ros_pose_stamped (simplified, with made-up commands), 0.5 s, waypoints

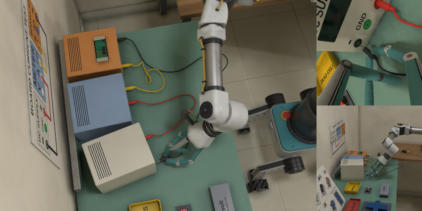R 670 169 45, 65 13 -75, -74 -14 -66, 37, tips 0 53 155, 10 5 201, -9 5 201. Camera 719 504 1351, -4 -37 -93, -99 15 -2
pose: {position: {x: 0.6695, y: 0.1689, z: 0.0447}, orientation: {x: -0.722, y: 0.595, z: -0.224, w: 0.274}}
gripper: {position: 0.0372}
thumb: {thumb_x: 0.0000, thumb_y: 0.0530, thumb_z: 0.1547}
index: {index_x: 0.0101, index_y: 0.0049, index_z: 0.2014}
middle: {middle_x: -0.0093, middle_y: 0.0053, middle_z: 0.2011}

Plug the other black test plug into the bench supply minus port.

pose: {position: {x: 0.6919, y: 0.1738, z: 0.0456}, orientation: {x: -0.725, y: 0.595, z: -0.223, w: 0.267}}
gripper: {position: 0.0232}
thumb: {thumb_x: 0.0000, thumb_y: 0.0529, thumb_z: 0.1549}
index: {index_x: -0.0026, index_y: 0.0036, index_z: 0.1976}
middle: {middle_x: 0.0036, middle_y: 0.0044, middle_z: 0.1971}
